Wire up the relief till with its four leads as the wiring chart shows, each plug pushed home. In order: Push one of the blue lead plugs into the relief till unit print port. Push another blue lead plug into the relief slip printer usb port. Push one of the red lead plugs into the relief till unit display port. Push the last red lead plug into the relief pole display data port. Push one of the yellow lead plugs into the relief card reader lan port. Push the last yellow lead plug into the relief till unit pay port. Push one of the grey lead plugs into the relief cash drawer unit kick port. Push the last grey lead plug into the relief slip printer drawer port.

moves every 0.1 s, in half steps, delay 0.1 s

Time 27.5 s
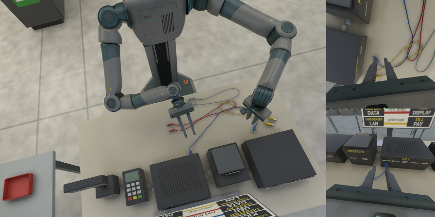C565 R508759329533558425406519473036e404737373 L591762345509599495437509577027e617689428

R554460617525478426500 L547520472501416514500
R545466598519480440500 L538528475501426512500
R532474573514486455500 L530536481501442510500
R520482542508492473500 L519538488499464506500
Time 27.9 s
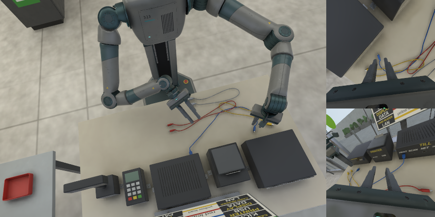C565 R516753347562548438424557468036e395746382 L598767340502600500408502540027e614691424

R508490521503496486500 L509536493500482504500
L502524498
hold
R498498502 L498500502
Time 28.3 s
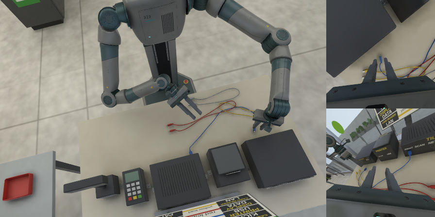C565 R518751351567544441430564468036e393750386 L600772339499600500404499529027e612694423

hold
hold
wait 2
L496510496500498498496
L493524489
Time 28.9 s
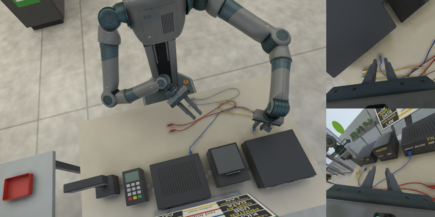C565 R518751351567544441430564468036e393750386 L600773339499600500404499529027e612695423

L490544481
L490554477500498500500
L492554481
L495546490
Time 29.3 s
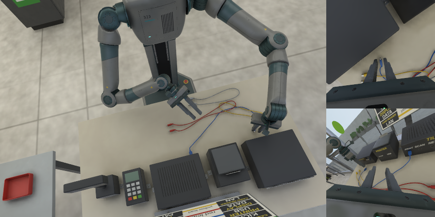C565 R518751351567544441430564468036e393750386 L600779336500600500404500528023e609698420

L496534498e485514489
L498522500e489508491
L498512502
hold
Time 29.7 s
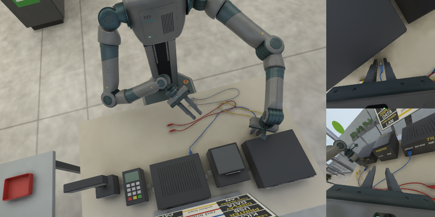C565 R518751351567544441430564468036e393750386 L599786334500600500404499527023e606701418

hold
hold
L498496502500500500478
hold
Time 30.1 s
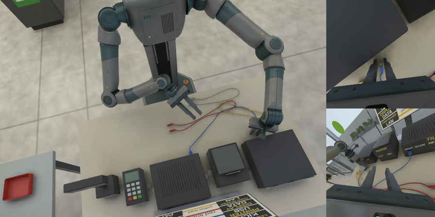C565 R518751351567544441430564468036e393750386 L599787334500600500404500528023e606701418

hold
hold
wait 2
L498484502
L496468502
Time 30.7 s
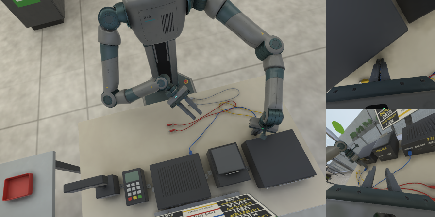C565 R518751351567544441430564468036e393750386 L599787334499600500404499528004e606701418

L490444503498498502500
L475428506499494510500
L442426515498482524500
R500498504500500500497 L407432524498470542500
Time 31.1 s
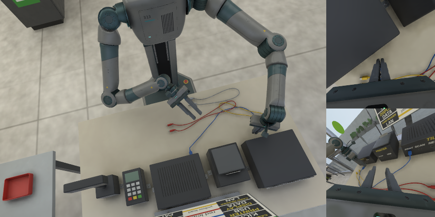C565 R518751351567544441430564468036e393750386 L597778334497600499403497525004e608698419

R509498509e510498495 L377444531497458556500e530512545
R524500520e528504499 L360452534496452566500e533524557
R545500534e554512503 L346454534496448572500
R562502544e574520509 L340452534495448574500
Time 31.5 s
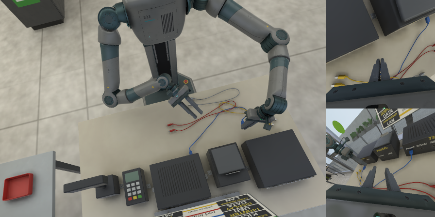C565 R521751352567544441430564468033e395750386 L577769339468594492405468503004e614699427

R571506536e579518511 L346450532495448574500
R570512520e574514509 L359452529496452570500
R560518497 L387460524497460558500
R552524479 L414468516496472542500
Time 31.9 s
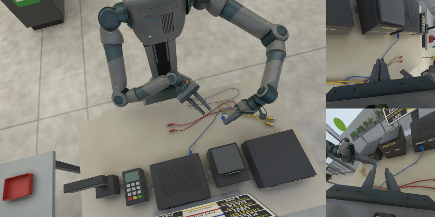C565 R533753358567544441430564468033e407753388 L552761344438574475429433479004e619706440

R541524470 L449480507498484526500
R533520471 L474490504
R522514478
R515508487
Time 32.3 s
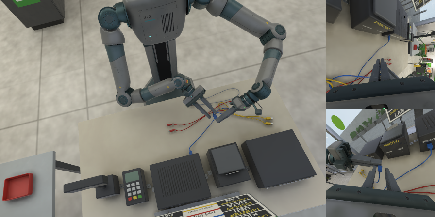C565 R540757353567544441430564468033e414753388 L544759345430564468442423474004e620710447

R507504495
R502500498500500500467
hold
hold
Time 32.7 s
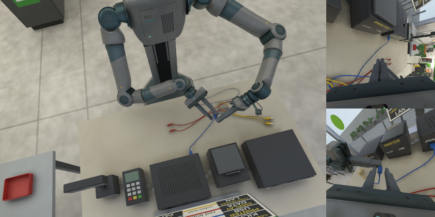C565 R542758351567544441430564468018e415753388 L544759345430564468442423474004e620711447

hold
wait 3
L498498504500500500523
hold
hold
